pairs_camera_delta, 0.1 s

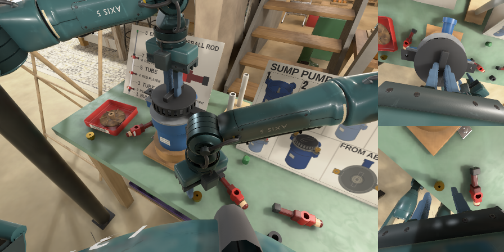R 27 159 478, 0 70 72, 87 -35 34, 46. L -40 -94 484, -1 70 72, 86 38 -35, 13. Base. Head 11 46. Camera 524, 0 -70 -72

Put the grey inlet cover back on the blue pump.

R: position x=+0 y=+0 z=+0 rotation rx=-0.1 ry=+0.0 rz=+0.0 | L: position x=-3 y=+4 z=+2 rotation rx=-0.5 ry=-1.0 rz=-1.8 grip=-13 | base forward=+0 left=+0 turn_left=+0.0
